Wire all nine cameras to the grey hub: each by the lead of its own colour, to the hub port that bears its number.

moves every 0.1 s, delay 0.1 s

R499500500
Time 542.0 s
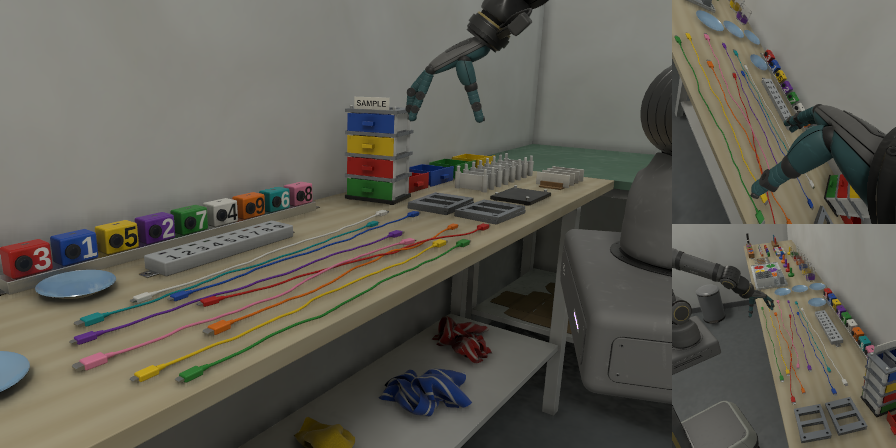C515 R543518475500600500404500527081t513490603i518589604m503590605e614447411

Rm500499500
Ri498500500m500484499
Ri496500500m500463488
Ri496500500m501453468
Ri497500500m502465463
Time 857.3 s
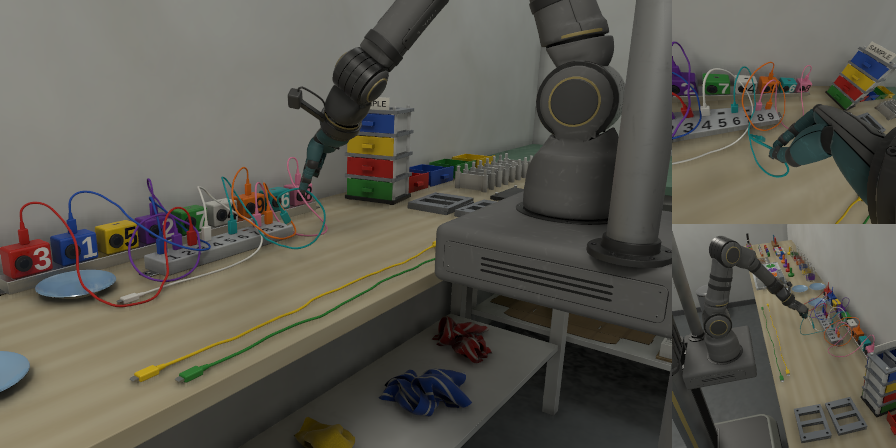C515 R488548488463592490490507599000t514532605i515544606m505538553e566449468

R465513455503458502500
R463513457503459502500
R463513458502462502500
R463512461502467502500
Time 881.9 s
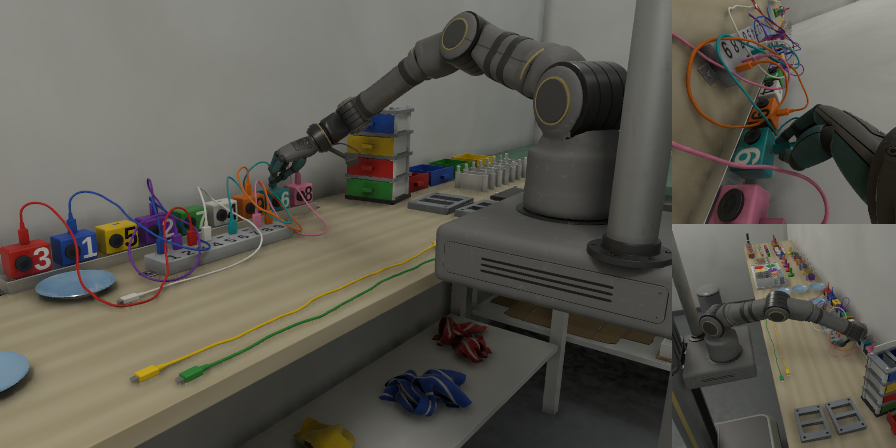C515 R470561559453585524424475440000t503537601i514551606m506538553e559491516

hold
Ri506462479
R504507504
R507506502
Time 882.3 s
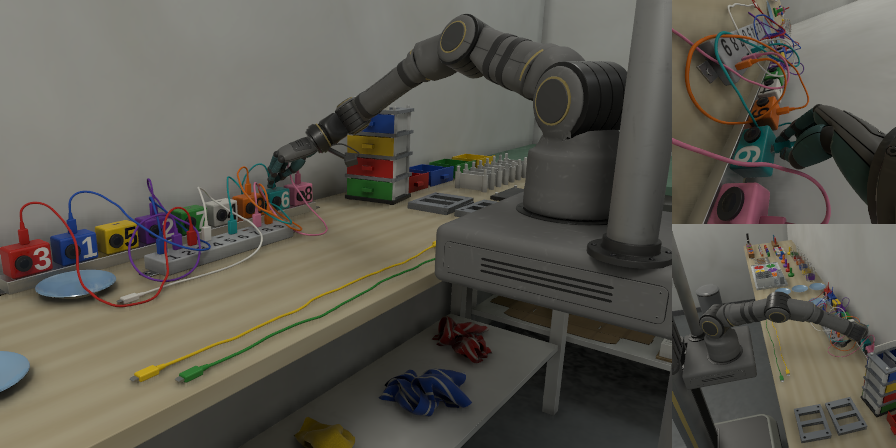C515 R470561560453585524424475440000t502540600i514553607m506538553e559492516

hold
hold
R503506505
R501506507t514522489i506460478
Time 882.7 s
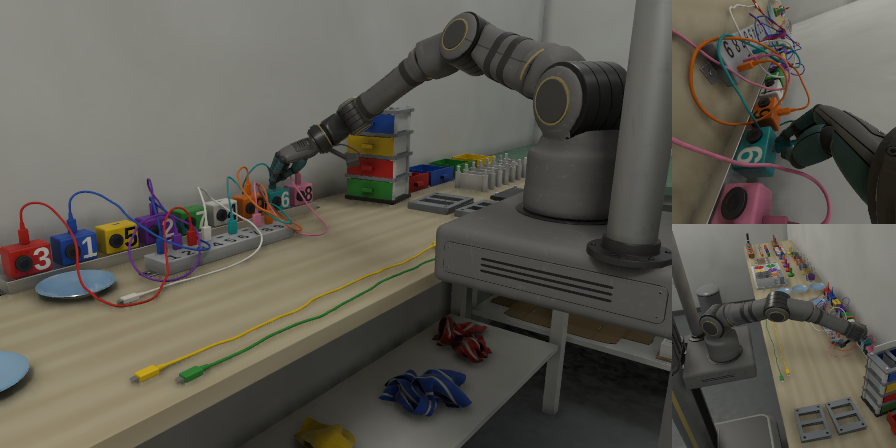C515 R470561559453585524424475440000t502541600i514553607m506538553e560491516

R500506507
R501506506
R503506505
R505506504
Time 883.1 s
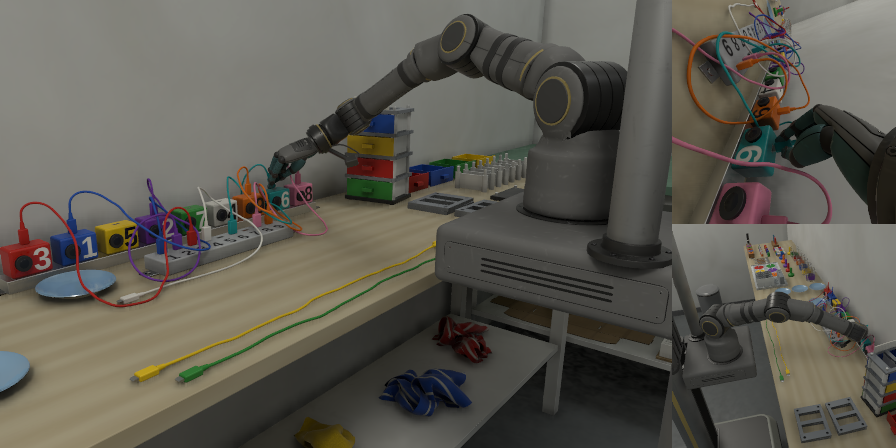C515 R470561560453585524424475440000t501541600i515553607m506538553e559492516

hold
hold
R503506505
hold
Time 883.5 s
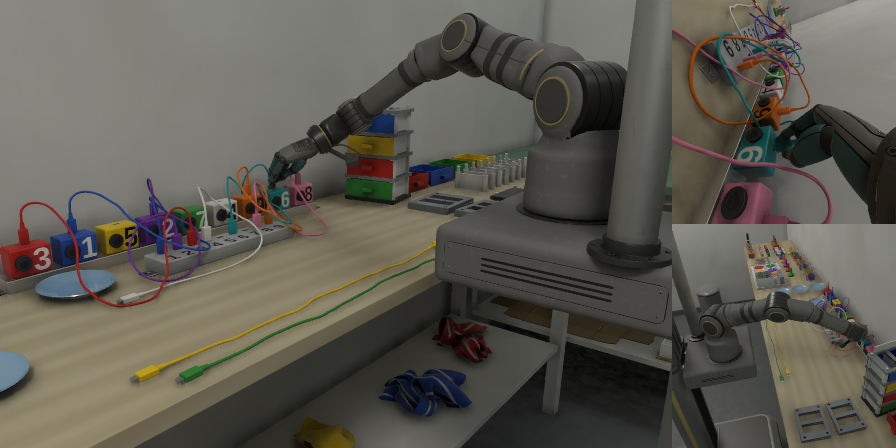C515 R470562560453585524424475440000t501542599i514553607m506538553e559492516

hold
hold
R502503503t514518491i505462480
R501501501500500500500t514514494i505466484
R501501501498500503500t514511496i504469486
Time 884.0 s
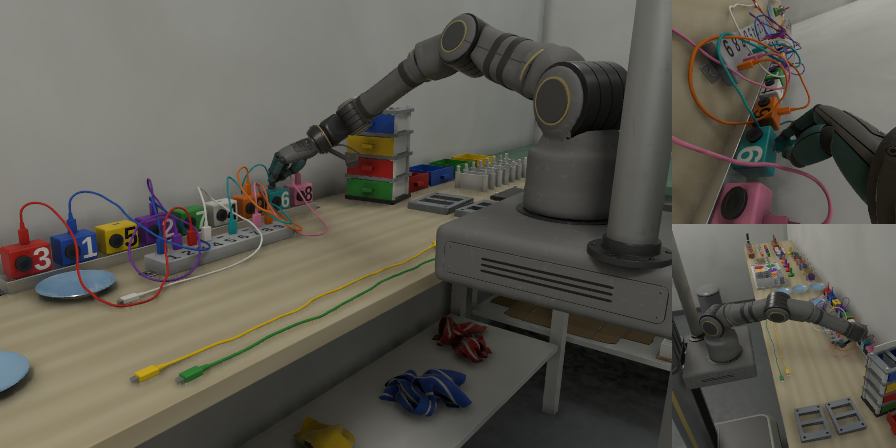C515 R470562560453585524424475440000t501542599i515553607m506538553e559492516

R502501502496500506500t513510497i503472488
R503502503494500509500t513510497i503475490
R504503504493500511500t513510497i503476491
R504504504493500512500t512509497i502477491
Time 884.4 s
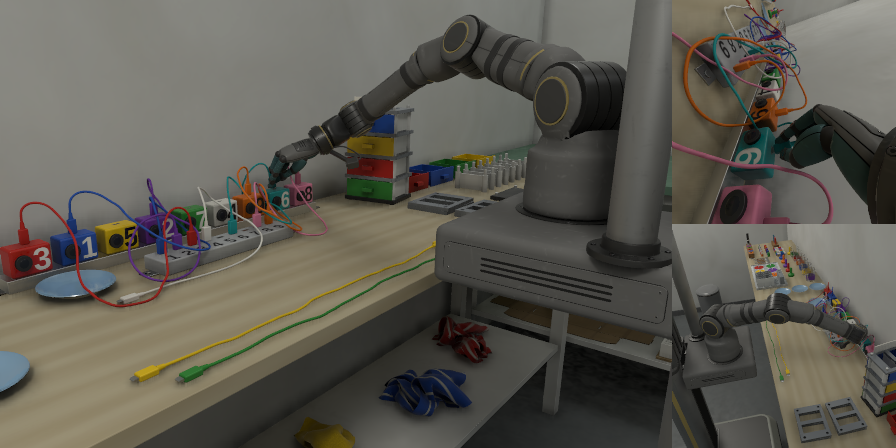C515 R470561559449583522425470441000t502539601i514552607m506538553e561493517

R504504504493500512500i502478492
R504505503t511509498i502479492
R503505502497500505500t510507498i499478491
Ri497479492
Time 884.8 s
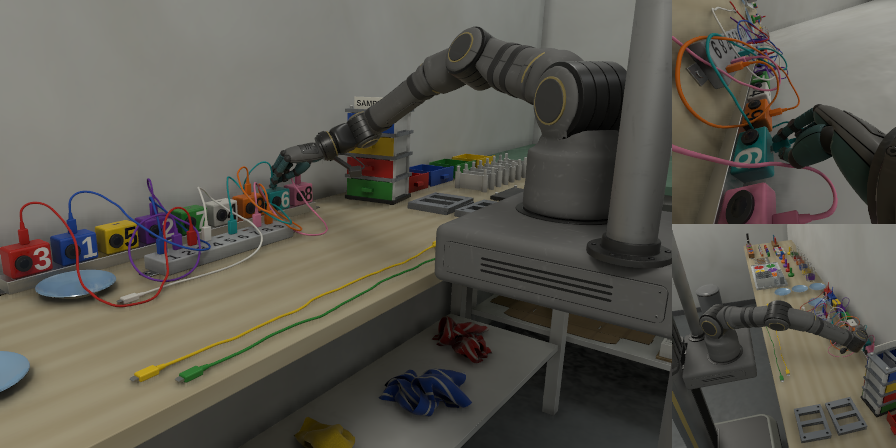C515 R470561560439578516430457444000t504539601i519552608m506538553e563498520

hold
hold
hold
hold
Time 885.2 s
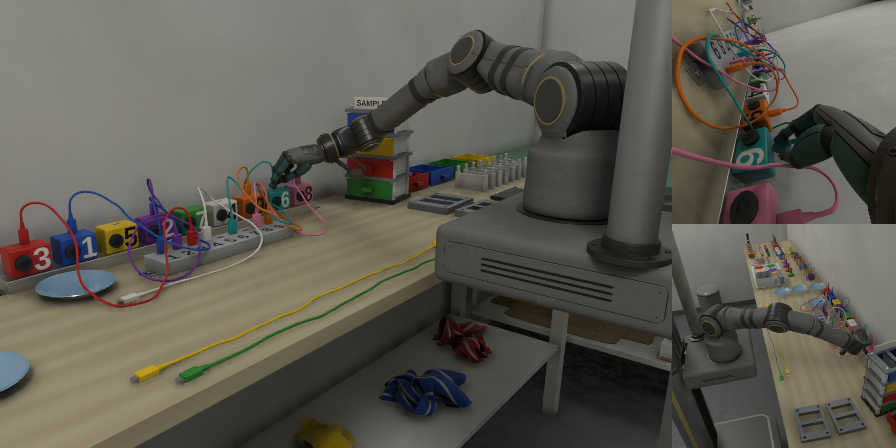C515 R470561560438577515431454444000t504539601i517552608m506538553e564499520

R501502502
R501501502
R501500502
R501499501
hold
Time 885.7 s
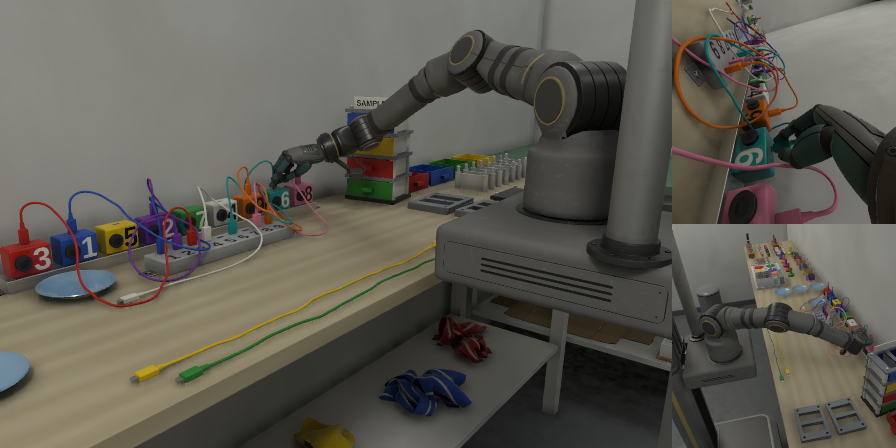C515 R470561560438577515431454444000t504538601i517552607m506538553e564499520

R501500501
hold
hold
R501500501t509507499i499481493m500500501
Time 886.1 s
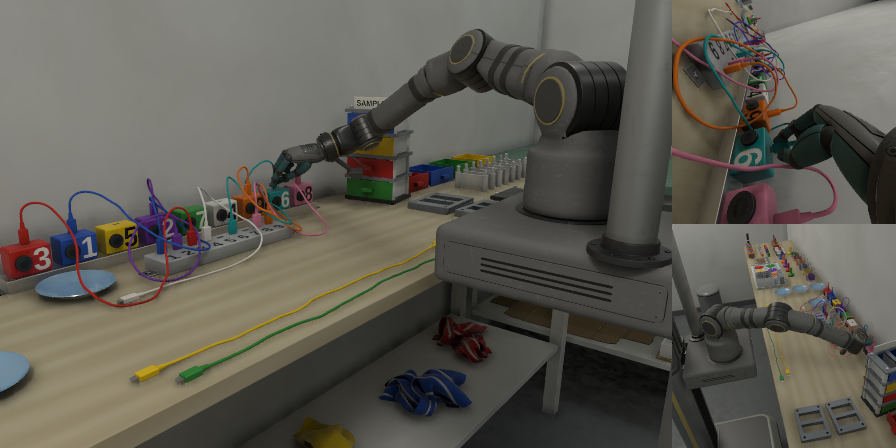C515 R470561560438577515430455444000t504537602i517551607m506538553e564498520

R500499501t509499501i499488496m500499504
R500498501t509491502i499499498m500499508
R499498500501500499500t509491501i499504498
R498497499505497495500t506493500i497506498m500500505
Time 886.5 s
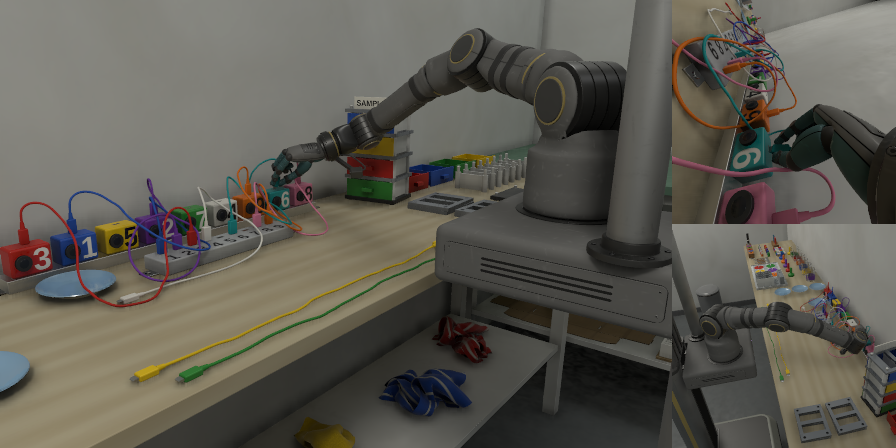C515 R471560560438577515430455444003t510528604i515550606m506537558e564498520

R497496499509494491500t503495500m500500503
R497495499513492487500t503496501i499502500
R496494499514491485500t501499501i500500501
R496494498515491484500t499501500
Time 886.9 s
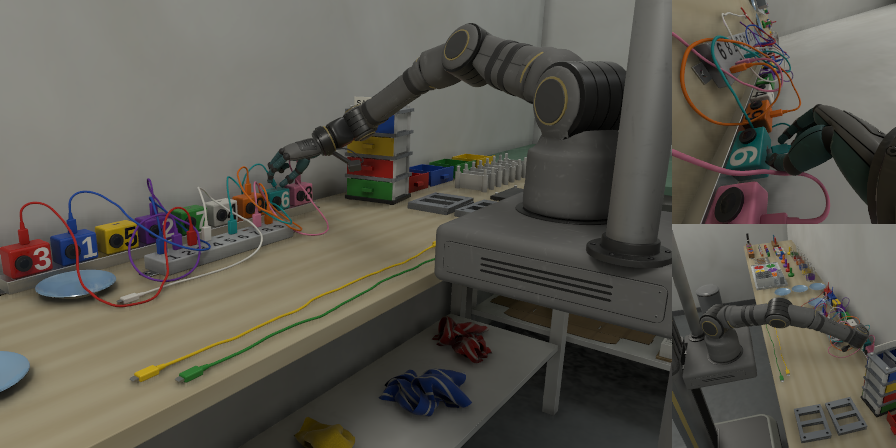C515 R470560560444581519430467437011t514522604i513555605m506537562e561496519

R496494498515491484500
R496494498515491484500
R496494499514491485500
R497495499511493489500
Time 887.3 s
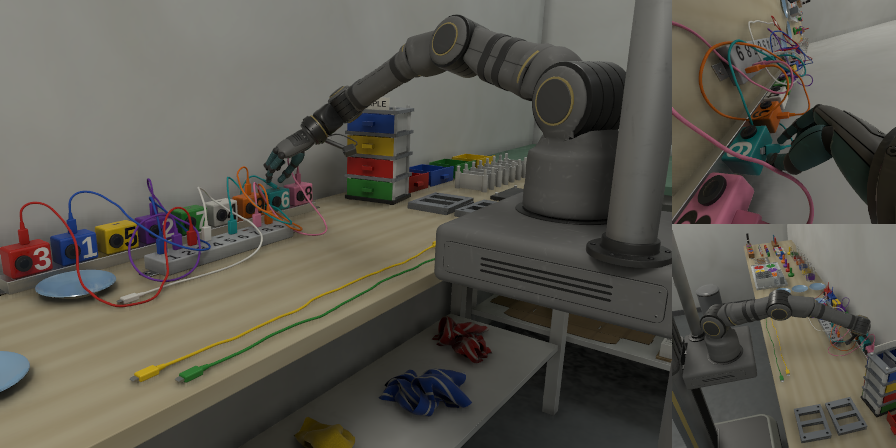C515 R469558560456586527433489426010t513524604i513555606m506537562e555492514

hold
hold
hold
hold
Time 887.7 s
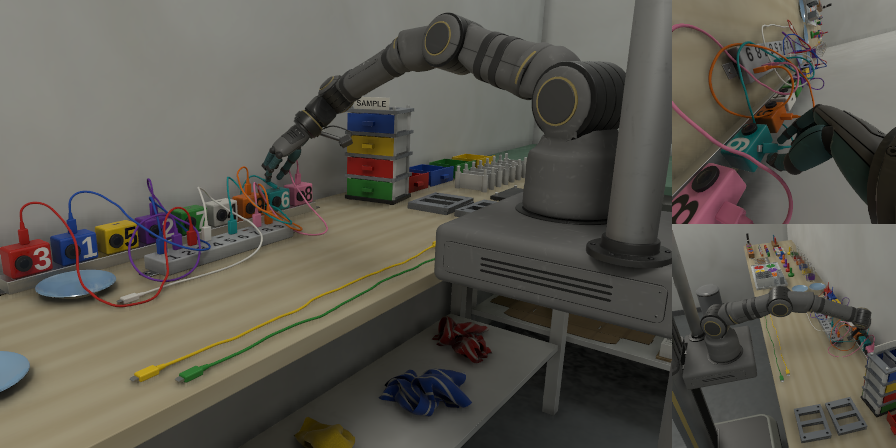C515 R469557560461586532436500423010t513524604i513555606m506537562e552491512

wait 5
R504492496499501500500t500498500i500502499
R508485493498504502500
R511479491495512506500i500501500
R514478490491521511500
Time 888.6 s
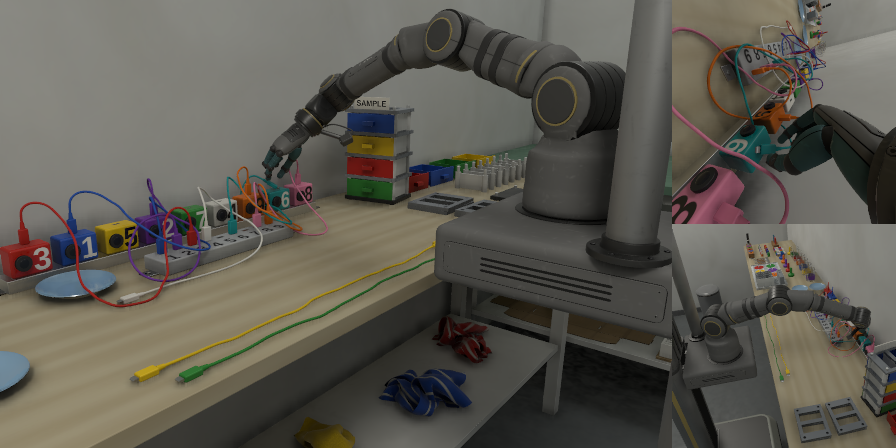C515 R469556559461587532436499423011t513522604i513556605m506537562e552489511

R515480489487529515500e540459498
R516482488485533517500e546465500
R516485487483535518500
R516488487483535518500
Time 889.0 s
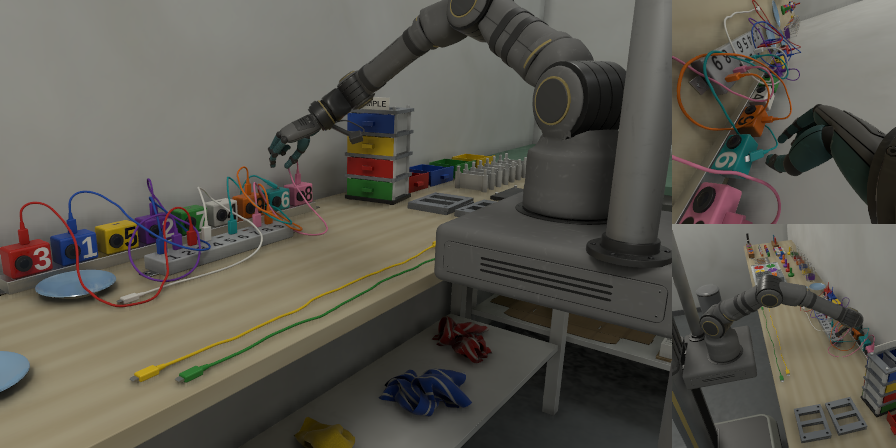C515 R473549556457584533420481443012t513522604i513556605m506537562e563476510

R515491488485531515500
R513493489488525512500
R511494490490521510500
R509495490490520509500
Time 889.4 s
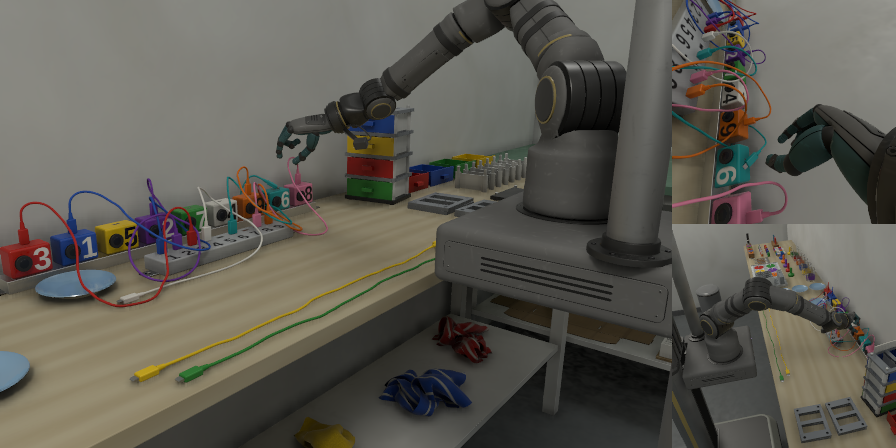C515 R477546553454582535411459478012t513522604i513556605m506537562e578473513

R510493490488524512500
R512492490487529514500
R513492492488529514500
R512493495489526512500
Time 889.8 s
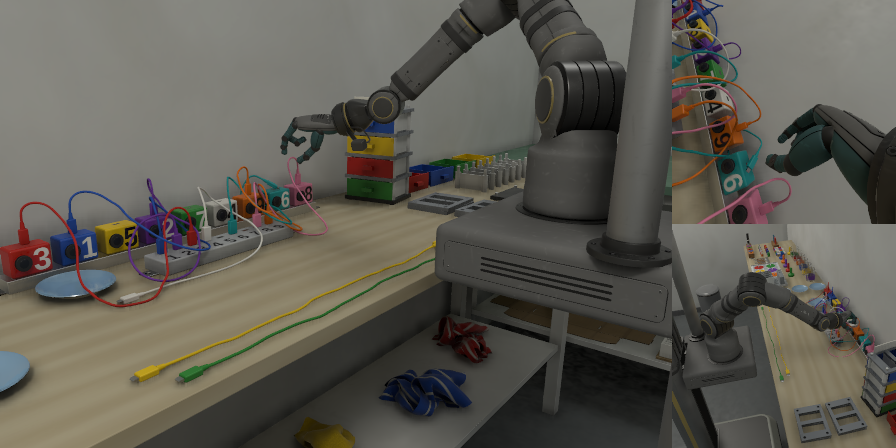C515 R480543549452580535415448504012t513522604i513556605m506537562e579467508

R507496499490522507500
R501499502490519503500
R494502506487522499500
R488505509483526497500
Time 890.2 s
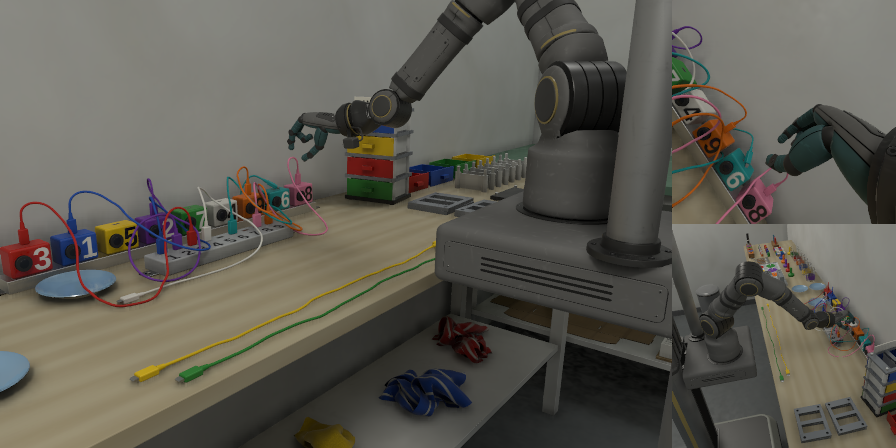C515 R483542548454580538425442531012t513522604i513556605m506537562e575463503

R485506510479530496500
R484506510478531496500
R485505508480528497500
R487503506483523498500
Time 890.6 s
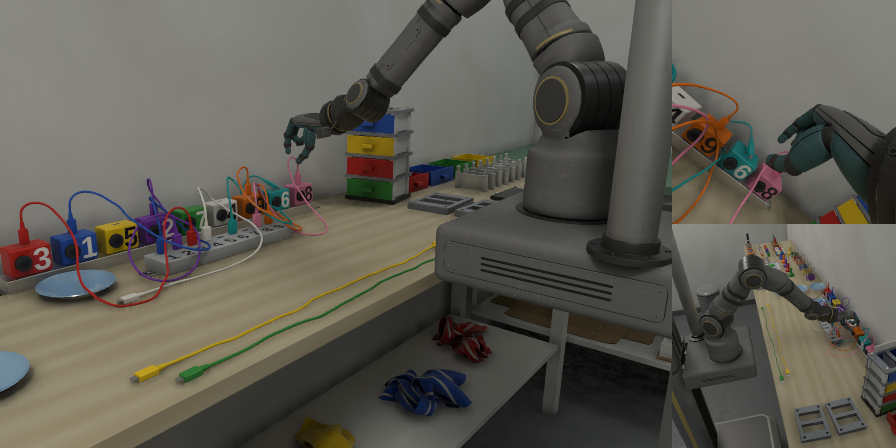C515 R480544551468589533436454562012t513522604i513556605m506537562e565461497

R489503506485520498500
R490503506486519498500e481508494
R489504508484523497500e481514502
R487506510481527497500
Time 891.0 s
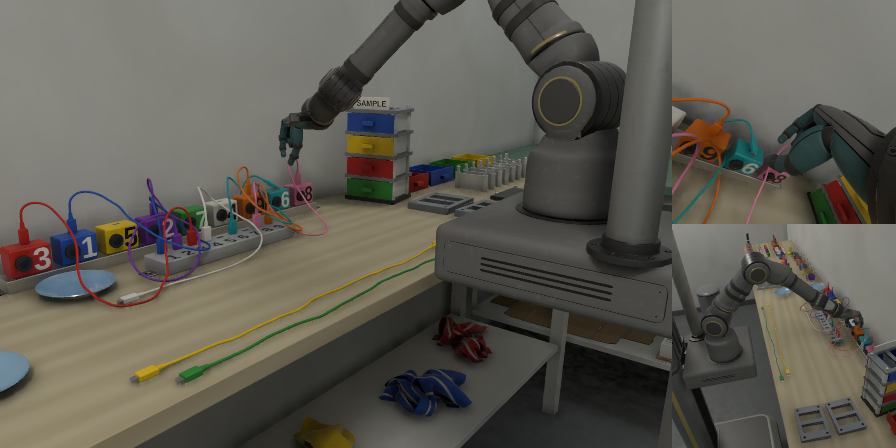C515 R476546553477594524452467582012t513522604i513556605m506537562e557462493

R485509511478529496500
R484512510478529496500
R485515509481524497500
R485517509486517498500
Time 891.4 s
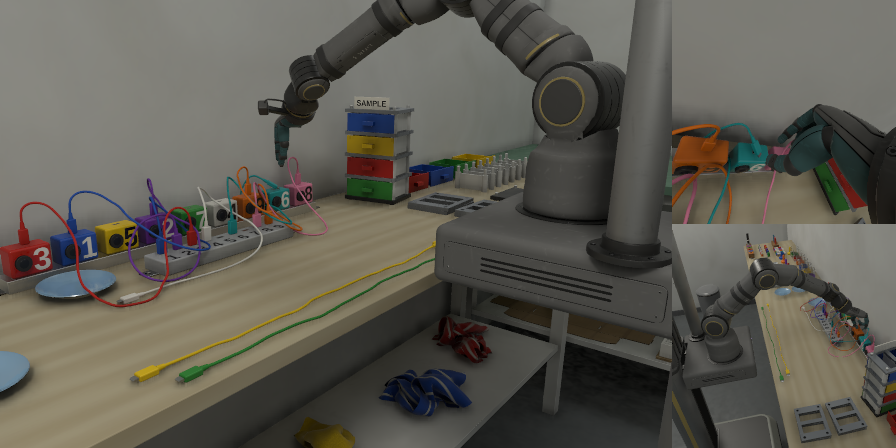C515 R472548556486598511478486597012t513522604i513556605m506537562e551470497

R489515508492510499500
R492511506
R496507503
hold
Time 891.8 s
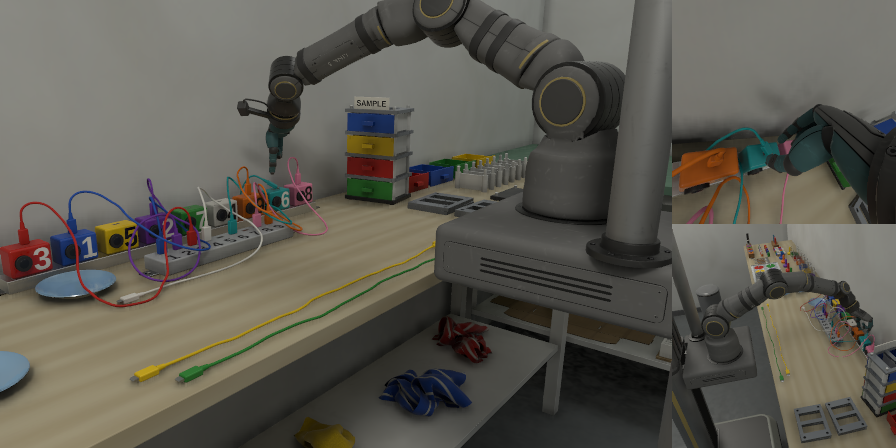C515 R468552558489599501493499600012t513522604i513556605m506537562e545480500

R499501501500500500500
hold
hold
hold
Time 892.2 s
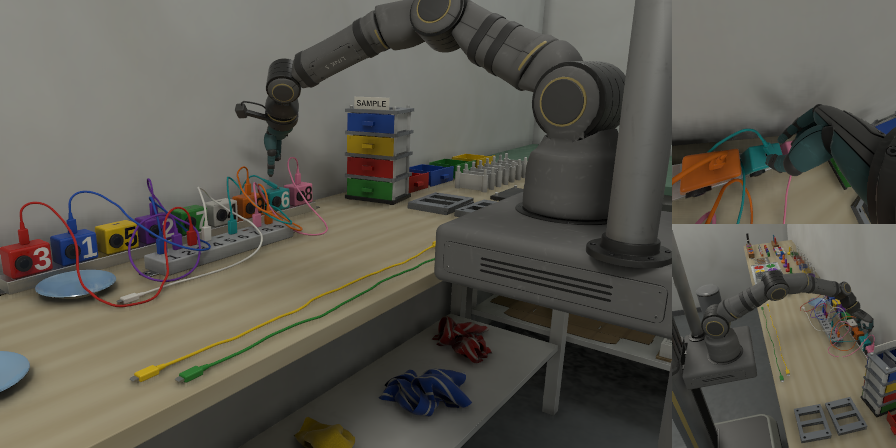C515 R467553558489599500493499600012t513522604i513556605m506537562e545482501

R500501502
R500502503
R499506504
R498508505500499500500
R497511505
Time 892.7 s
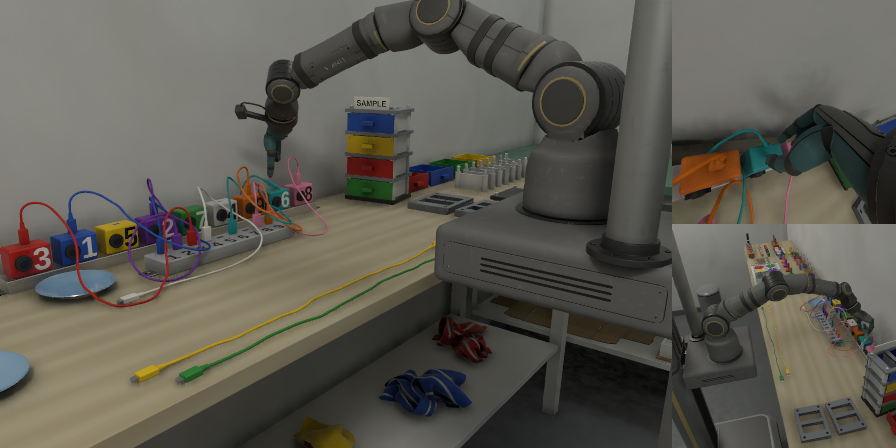C515 R467554559489599500493499600012t513522604i513556605m506537562e544483501

R497512504
R498511503501499500500
R498509502
R499507501
